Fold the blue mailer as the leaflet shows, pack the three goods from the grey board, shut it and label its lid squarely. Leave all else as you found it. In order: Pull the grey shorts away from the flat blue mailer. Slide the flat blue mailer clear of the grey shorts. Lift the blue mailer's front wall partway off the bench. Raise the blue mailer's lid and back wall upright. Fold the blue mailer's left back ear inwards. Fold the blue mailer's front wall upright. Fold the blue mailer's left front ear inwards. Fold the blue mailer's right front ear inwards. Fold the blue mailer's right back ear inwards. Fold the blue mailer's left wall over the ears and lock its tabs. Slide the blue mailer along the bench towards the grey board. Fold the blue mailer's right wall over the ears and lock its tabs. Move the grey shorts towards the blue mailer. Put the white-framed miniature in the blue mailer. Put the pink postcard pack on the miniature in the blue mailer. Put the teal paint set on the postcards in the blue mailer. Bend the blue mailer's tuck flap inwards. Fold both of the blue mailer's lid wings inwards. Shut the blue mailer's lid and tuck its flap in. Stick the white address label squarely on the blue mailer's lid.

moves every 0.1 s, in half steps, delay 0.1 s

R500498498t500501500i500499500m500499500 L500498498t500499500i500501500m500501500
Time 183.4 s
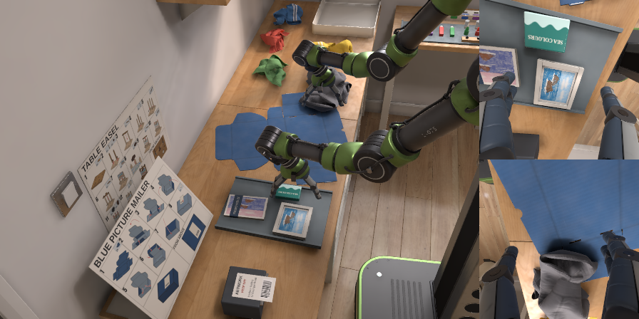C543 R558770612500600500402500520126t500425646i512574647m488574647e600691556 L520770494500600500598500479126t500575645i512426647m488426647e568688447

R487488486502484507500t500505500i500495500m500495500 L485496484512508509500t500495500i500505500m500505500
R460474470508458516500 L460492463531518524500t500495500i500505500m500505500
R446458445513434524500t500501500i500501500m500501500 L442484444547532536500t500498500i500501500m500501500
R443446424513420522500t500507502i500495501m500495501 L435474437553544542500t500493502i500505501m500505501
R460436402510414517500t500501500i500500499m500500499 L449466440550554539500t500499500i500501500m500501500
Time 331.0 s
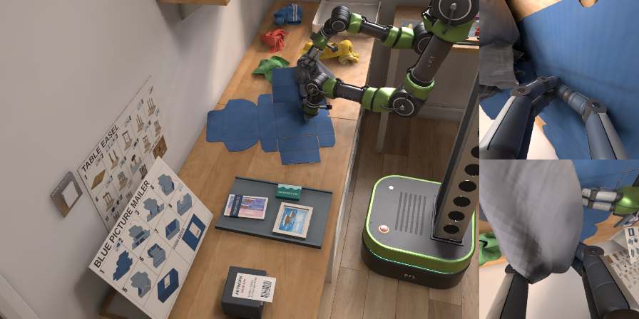C543 R547755659444577469510469405000t500489645i512500645m488502647e662728645 L544792629491571570484569429000t500500643i512494647m488496647e620726552

L489500545t500501501
L487500544500494502500t500500501i500505498m500504498
L487502544t500498500i500506498m500505498
L489506536500496500500t500499500
L493512527t500496498i500509496m500509496
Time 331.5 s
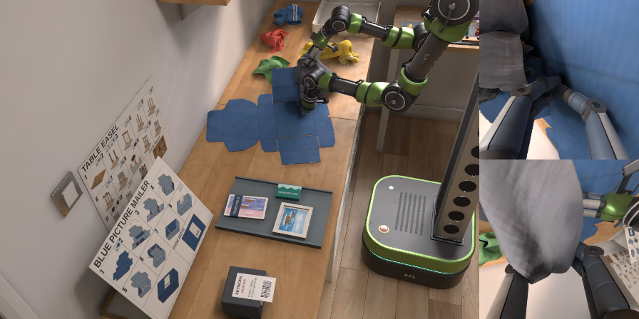C543 R547755659444577469510469405000t500489645i512500645m488502647e663728645 L541792638488571570487569428000t500500643i512494647m488496647e615724557

L499522514500498500500t500499499i500507497m500507497
L501530506t500501500i500506498m500505498
L501538502t500501501
L501546502i500506499
L501546502
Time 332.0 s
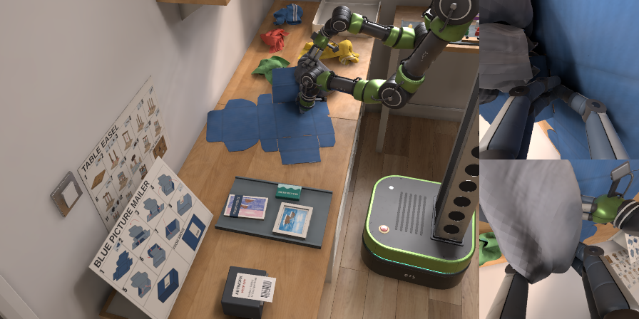C543 R548755659444577469510469405000t500489645i512500645m488502647e663727645 L540792642488570571487569429000t500499642i512494646m488496647e612723560

hold
hold
hold
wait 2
R493502504
R490504508
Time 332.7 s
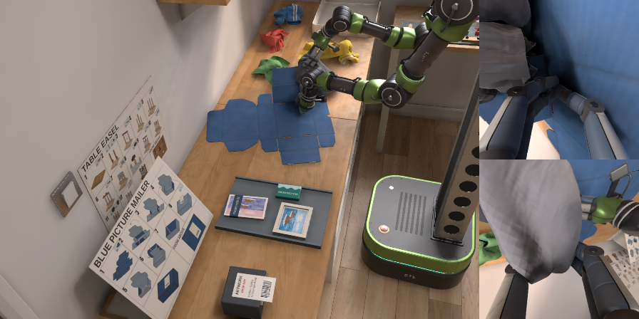C543 R548754659444577470510470405000t500489645i512500645m488502647e663727645 L540793641488570571488569429000t500497641i512491646m488495648e612723560

R487506509
hold
hold
hold
hold
R491490504 L503544505
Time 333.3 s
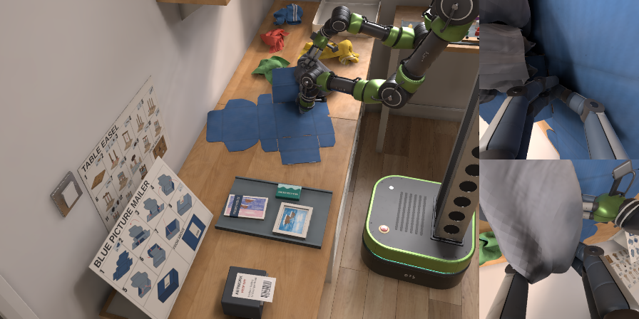C543 R547755659444577470510470405000t500489645i512500645m488502647e662727645 L540793641488570571488569429000t500497641i512491646m488495648e612723560

R489478501 L503544503
R487466501502502500500 L506544501
R489464501 L506544499
R487460501504502501500
R489458501
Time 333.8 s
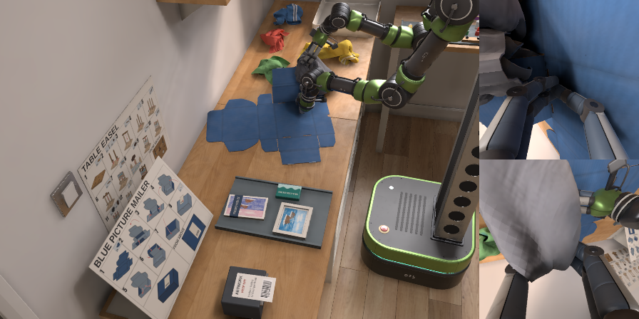C543 R547750659444577471509470405000t500489645i512500645m488502647e660727645 L540793641488570571487569429000t500496641i512491646m488495648e612723560

R489460501
R489462501
R489462503
R491460504
R491458504
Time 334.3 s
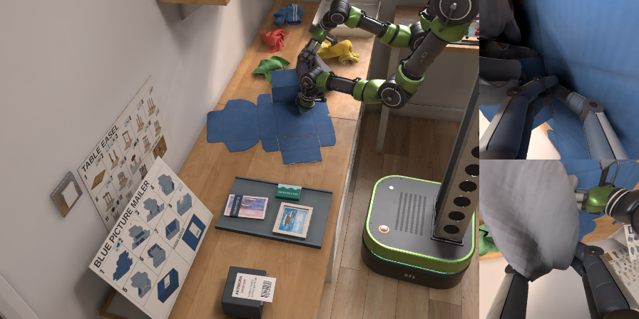C543 R546746658445578471508471405000t500489646i512500645m488502647e658727645 L539793642487570571488570429000t500496642i512490646m488494648e612723560

R491456502502500507500
R491454502
R493452502
R493450502
R491448502502502509500i500485492
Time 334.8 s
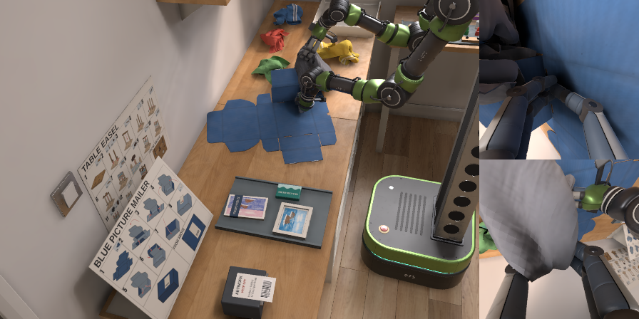C543 R546743658445579471508471405000t500488646i512500645m488501647e657726645 L539793642487570570488569429000t500495641i512488648m488494648e612723560

R491446502
R493450502
hold
R493456504
hold
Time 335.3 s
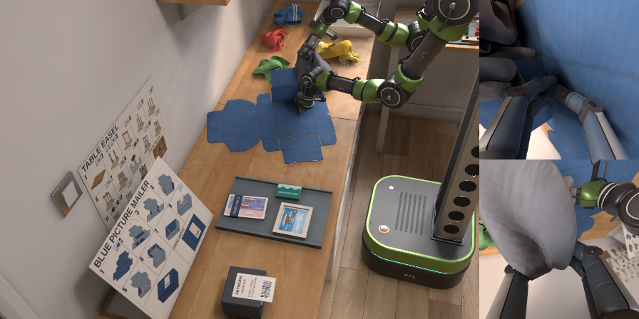C543 R545740658445578471508471405000t500487647i512499645m488501647e655726645 L539793642487570570488569429000t500495641i512488648m488493648e612723560

hold
hold
Rt500527485
hold
R496478509502498507500
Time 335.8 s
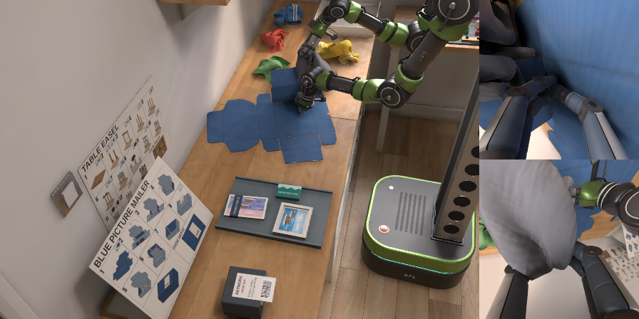C543 R545740658445578471508471405000t500487647i512499645m488501647e655726645 L539793642487570570488569429000t500495641i512488648m488493648e612723560

R496496517501498506500
R498514524501496506500
R498526526499496506500
R500536527499494504500
R500544525
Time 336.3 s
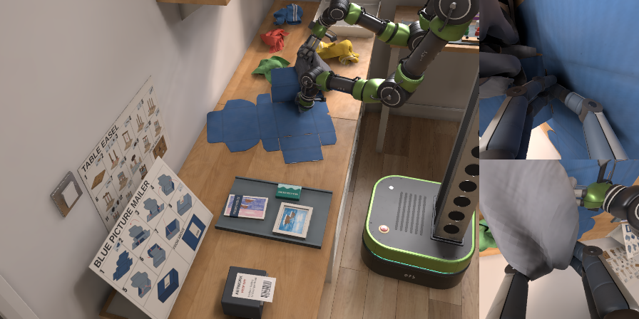C543 R545744661444577470511470405000t500487646i512499645m488502648e657726646 L539793642486570570488569429000t500495641i512488648m488493648e612722561

R502552525498494500500t500526486
R504556526
R507554531497494497500
R507548537495496495500
R508542543495496495500
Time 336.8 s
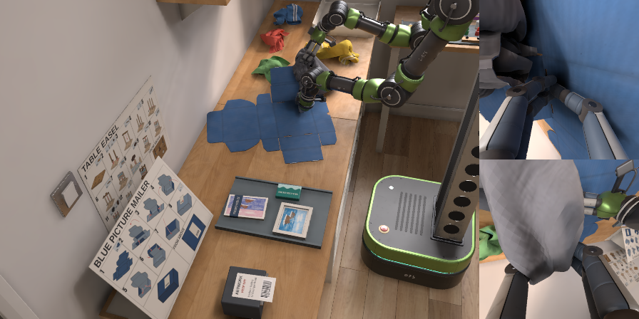C543 R546753666445577466514469406000t500488646i512499645m488501647e659727647 L539793642486570570488569429000t500495641i512488648m488493648e612722561

R509540548496496493500
R508538549496496493500
R509540548494496492500
R505540547493496494500
R503542546495496495500
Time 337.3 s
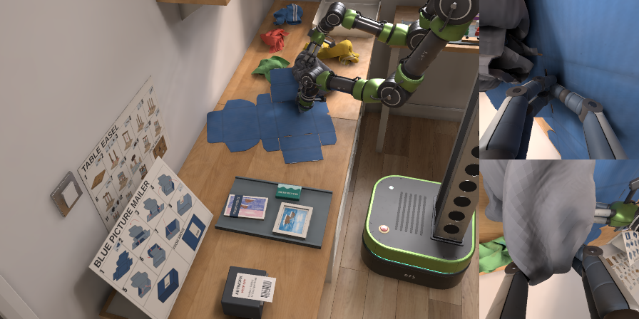C543 R549761675450577461516464408000t500488646i512499645m488501647e658726649 L539793642486570570488569429000t500495641i512488648m488493648e612722561

R500544543495496495500
R498548541495496495500
R494550540495496495500
R495548538495496495500
R491548535495496497500
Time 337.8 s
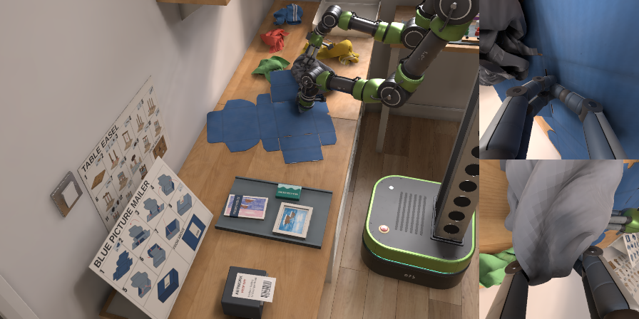C543 R549770684454577457517460410000t500488646i512499645m488501647e655725653 L539793642486570570488569429000t500495641i512488648m488493648e612722561

R489548528493498496500
R485548519493496496500
R481546512493496496500
R478546507495496497500
R476546504495496497500
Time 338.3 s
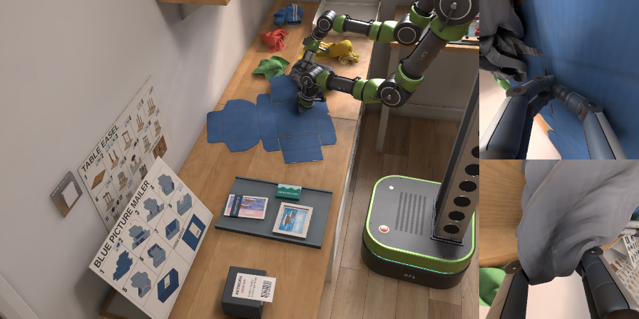C543 R547780688457576451519455413000t500488646i512499645m488502647e649723657 L539793642486570570488569429000t500495641i512488648m488493648e612722561

R480542499
R483538496496498499500
R486534488
R487530486
R491524487
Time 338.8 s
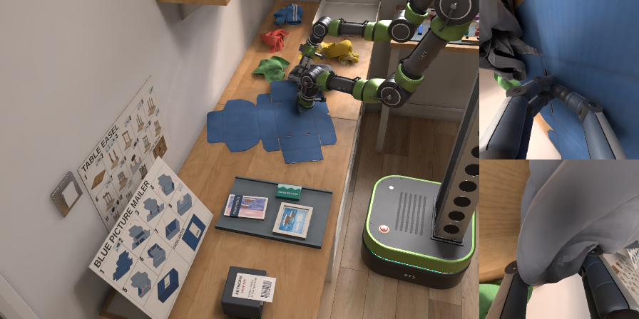C543 R544787688459575448520452415000t500488646i512499645m488502647e644721660 L539793642486570570488569429000t500495641i512488648m488493648e612722561

hold
hold
R496514491
hold
hold
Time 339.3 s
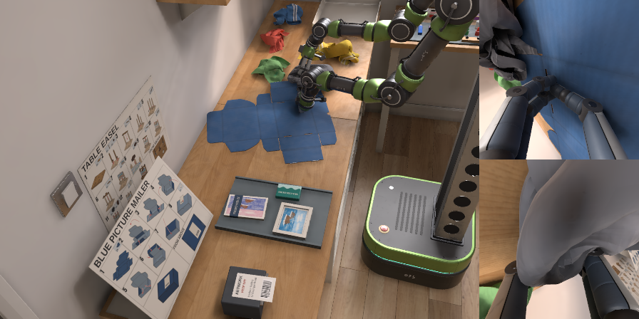C543 R543788687459575448520452414000t500489646i512499644m488502647e643720661 L539793642486570570488569429000t500495642i512488648m488493648e612722561

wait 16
L510524492
L507506496498502500500
L501488504500502502500
L492470517500502508500
L473452543502508519500
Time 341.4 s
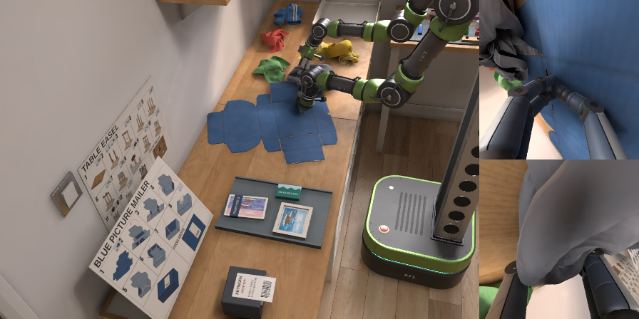C543 R543788687459575448520452415000t500489646i512499644m488502647e643721660 L539792642487570570488569429000t500497642i512490648m488495648e612723560

L457440574501512531500t500504502i500504499m500501499
L455446598498514533500i500503499m500501499
L462460610498512526500
L479484594498508516500t500502501
L491504568
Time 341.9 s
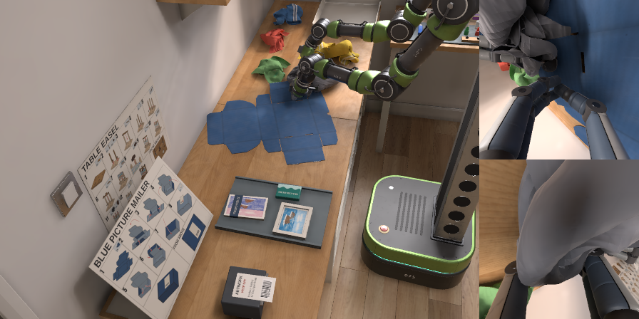C543 R542788687459575448520452415000t500489646i512499644m488502647e643721660 L532783657480568571471565430000t500501644i512495647m488496647e608719569

L499520537t500501500i500504498
L502528517t500502501
L501530504t500503502i500502499m500501499
L502532500i500502499m500500499
L502530499t500503501
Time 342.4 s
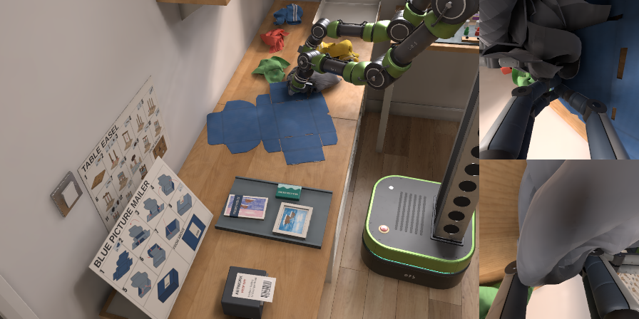C543 R542788687459575448520452415000t500489646i512499644m488502647e643721660 L531786666479567571468564430000t500501643i512495647m488496647e604714576

L502532499
L503536497t500502501i500504499m500503499
L505540495t500499500i500506498m500505498
L505542495i500507498
L506544493m500505498
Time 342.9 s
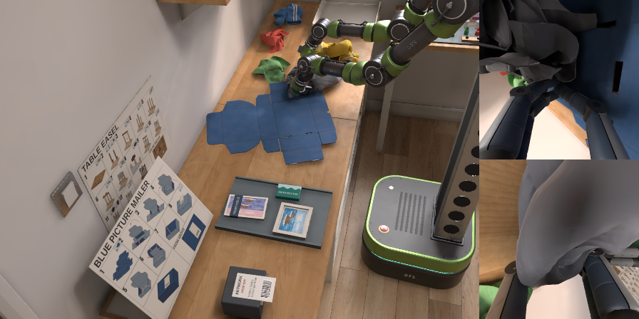C543 R542788687458575449520453414000t500489646i512499644m488502647e643721660 L531790666479566572468565431000t500501643i512492647m488496647e602713578

L505540495t500501501m500506498
hold
L507536496
hold
hold
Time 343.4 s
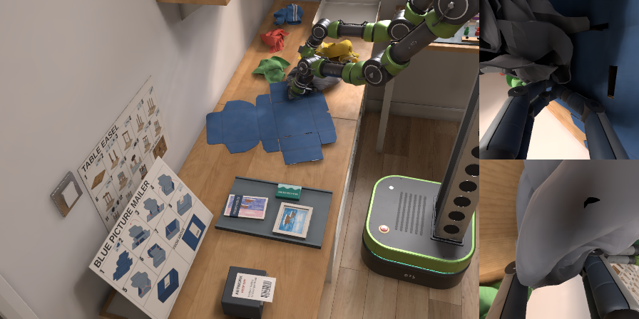C543 R542788687458575449520453414000t500489645i512499644m488502647e643720660 L531791666479566572468565431000t500497642i512491647m488495647e601712578

hold
hold
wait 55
R505492489502502499500 L507538496
R508472483506502499500 L507540496
R510456478510504502500 L507544496
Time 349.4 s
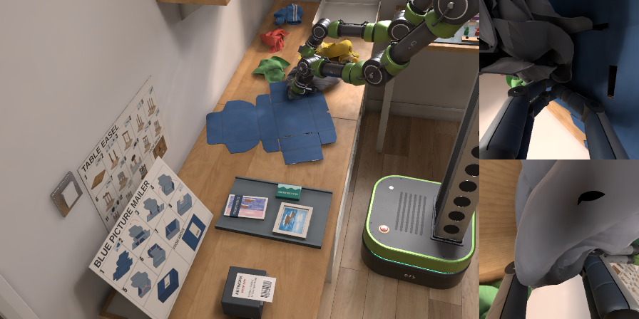C543 R543787686458575449519453414000t500489646i512499644m488502647e643721660 L531791666478566572468565431000t500497642i512490647m488495648e601712578

R506442477512504503500 L509546496
R503444472512506503500 L509548496
R500446465512506503500
R497448462512508503500
R497450462512508503500 L509546496
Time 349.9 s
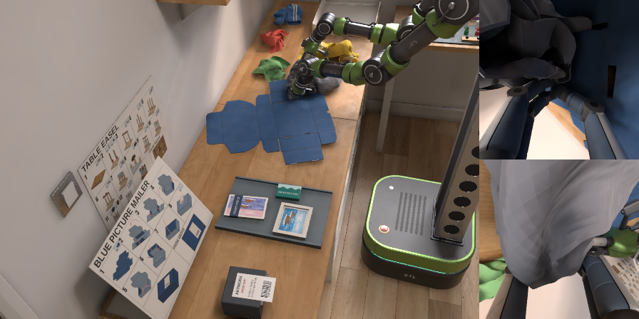C543 R544776680455578458517461409000t500489646i512499644m488502647e650724654 L530791666478565573468566432000t500496641i512490647m488495648e601712578

R495456470510506502500
R497464481506504501500
R495472488504504501500
R495476495
R493476496504502501500
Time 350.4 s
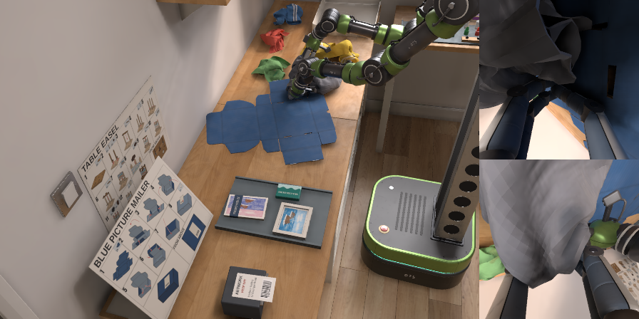C543 R544767675451580465514467407000t500489646i512499644m488502647e654725650 L530791666478565573468566432000t500496641i512490647m488495648e601712579

R495478497504502499500
R494484499
hold
R495500505498500500500
hold
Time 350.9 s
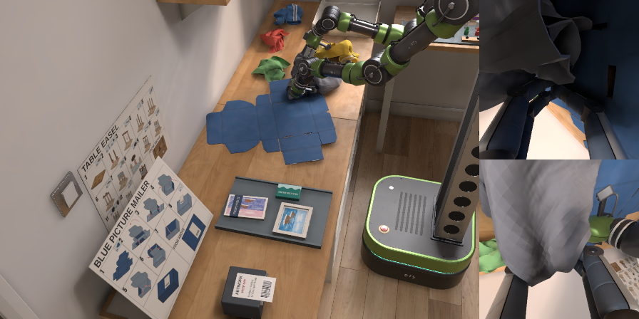C543 R544763674451581467512469406000t500489646i512499644m488502647e654725649 L530791666478565573468566432000t500496641i512490647m488495648e601712579

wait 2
R497502503
hold
R497498503
R495492503
R495484503
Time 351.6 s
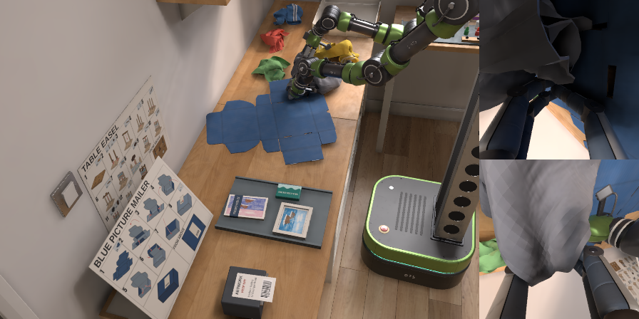C543 R544763674451581466513468406000t500489646i512499644m488502647e654725650 L530791666478565573468566432000t500496641i512490647m488495648e601712579

R495478503
R497476503
R497474505
R495472505
R495470505
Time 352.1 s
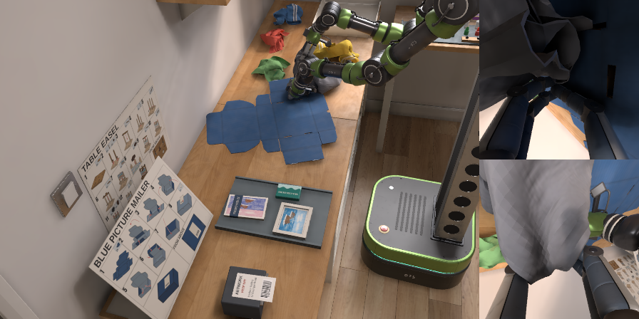C543 R544759674451581466512468406000t500489646i512499644m488502647e653725650 L530791666478565573468566432000t500496641i512489647m488495648e601712578

R495472505
hold
R499494504
hold
hold
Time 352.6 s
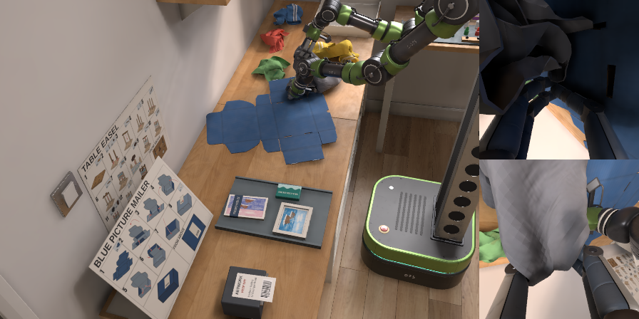C543 R544754674451580466513468406000t500489646i512499644m488502647e652725650 L530791666478565573468566432000t500496641i512489647m488495648e601712579

R497502503
hold
R497500503
R498494501
R498486501500500502500
R496478499
R496474499
R496472499501500502500
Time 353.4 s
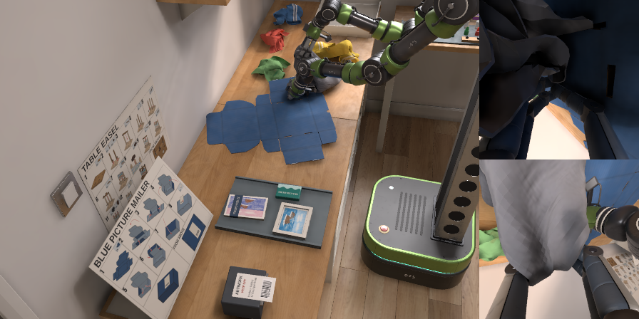C543 R544753673451580466513468406000t500489646i512499644m488502647e652725650 L530791666478565573468566432000t500496641i512489647m488495648e601712579

R496472501501500504500
R496470501
R496468501499500504500
hold
hold
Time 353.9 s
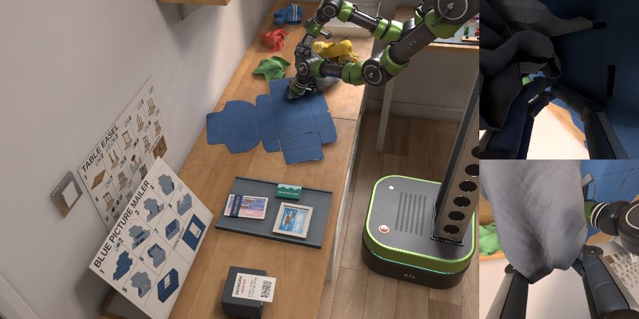C543 R543748673449580467513469406000t500488646i512499644m488502647e652725650 L530791666478565573468566432000t500496641i512489647m488495648e601712578

hold
R499486504
hold
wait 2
R499484504
R499480504
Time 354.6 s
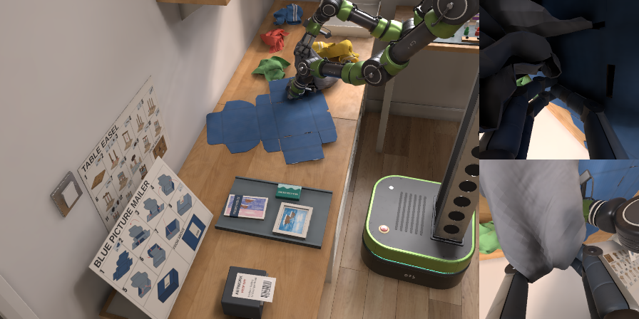C543 R543747672449579466513468406000t500488646i512499645m488502647e651725650 L530791666478565573468566432000t500496641i512489647m488495648e601712578

R498476501
R498476501
R498476501
R497476503
hold
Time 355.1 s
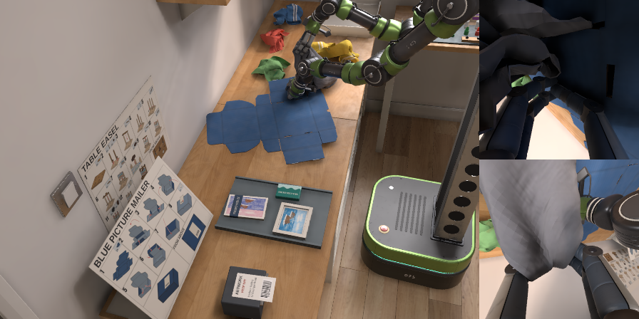C543 R542745672449579466513468406000t500488646i512500646m488502647e650725650 L530791667478565573468566432000t500496641i512489647m488495648e601712578

hold
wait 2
R503478505
R503474503501500502500 L513546491
R503470503
R503468503
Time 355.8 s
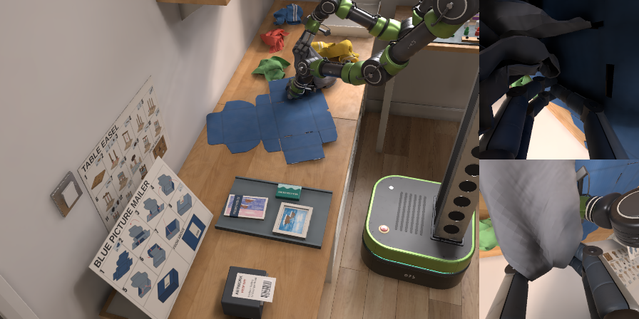C543 R542744672449579466513468406000t500488646i512500646m488502647e650724650 L530791667478565573468566432000t500496641i512489647m488495648e601712578

R503466505501500504500
R505474503
R503474503
R503474503
R503476503
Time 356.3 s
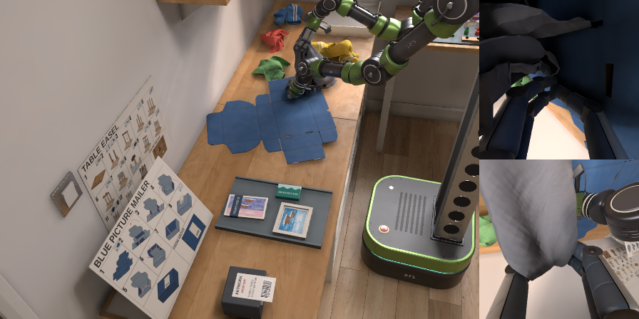C543 R542741672448578466514468406000t500488646i512500646m488502647e650724651 L530791667478565573468566432000t500495641i512489647m488495648e601712579

hold
hold
hold
hold
R505478505501498502500
R507472504501498504500
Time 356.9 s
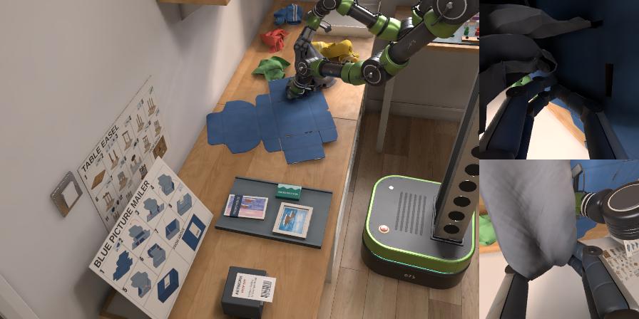C543 R542740672448578466514468406000t500488646i512500646m488502647e649724651 L530791667478565573468566432000t500495641i512489647m488495648e601712579

R509470504
R511468505499500504500
R511466505499500504500
R511464505
R511462505501500504500
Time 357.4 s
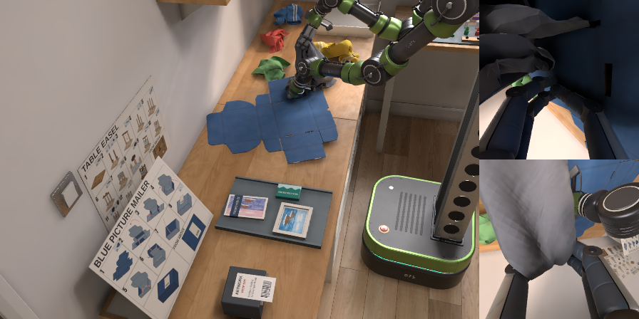C543 R544738672447577464515467407000t500488646i512501646m488502647e650724651 L530791667478565573468566432000t500495641i512488647m488494648e601712579

R511460505i500484490
R513458505501500506500
R513462505
hold
R507468504i500485491
